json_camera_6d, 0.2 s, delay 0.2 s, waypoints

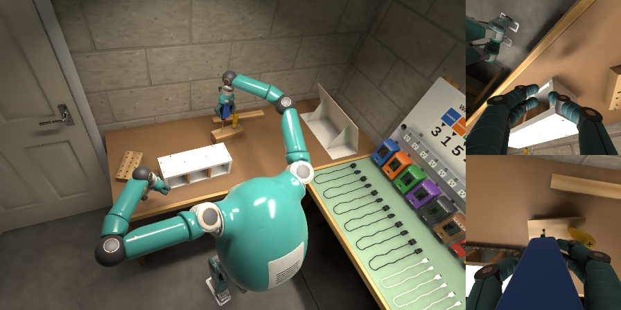R -48 -227 1499, -14 62 77, 85 -33 41, 35, tips 0 -26 145, 12 26 146, -12 27 146. L -330 155 1259, 7 33 94, -89 -41 21, 14, tips 0 16 146, 12 -15 147, -12 -15 147. Base. Camera 1234, 12 -63 -77
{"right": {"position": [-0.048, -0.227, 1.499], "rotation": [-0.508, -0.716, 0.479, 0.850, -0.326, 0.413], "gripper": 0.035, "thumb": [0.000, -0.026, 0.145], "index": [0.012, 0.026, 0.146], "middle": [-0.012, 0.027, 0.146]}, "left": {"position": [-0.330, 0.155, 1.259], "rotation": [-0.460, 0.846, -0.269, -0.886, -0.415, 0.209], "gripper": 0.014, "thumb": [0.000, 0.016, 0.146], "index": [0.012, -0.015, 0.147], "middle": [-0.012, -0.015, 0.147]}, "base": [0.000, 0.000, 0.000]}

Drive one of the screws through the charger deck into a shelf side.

{"right": {"position": [-0.048, -0.231, 1.493], "rotation": [-0.509, -0.715, 0.479, 0.850, -0.328, 0.412], "gripper": 0.021, "thumb": [0.000, 0.009, 0.128], "index": [0.012, -0.003, 0.135], "middle": [-0.012, -0.003, 0.135]}, "left": {"position": [-0.330, 0.155, 1.259], "rotation": [-0.460, 0.845, -0.274, -0.886, -0.414, 0.209], "gripper": 0.014, "thumb": [0.000, 0.016, 0.146], "index": [0.012, -0.015, 0.147], "middle": [-0.012, -0.015, 0.146]}, "base": [0.000, 0.000, 0.000]}
